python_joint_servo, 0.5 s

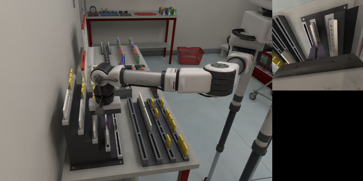R joints -62 97 96 76 81 86 65, 795 256 118, 0 -1 -100, 98 22 0, 5. Torso joints 665. Base. Camera 661 870 656, 3 -86 -52, -100 -5 3
arm.servo_j([-1.089, 1.692, 1.684, 1.321, 1.418, 1.493, 1.130])
arm.gripper.move(0.005)
torso.move(0.665)
base.move(0.000, 0.000, 0.000)

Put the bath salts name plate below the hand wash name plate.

arm.servo_j([-1.090, 1.688, 1.686, 1.322, 1.421, 1.489, 1.129])
arm.gripper.move(0.000)
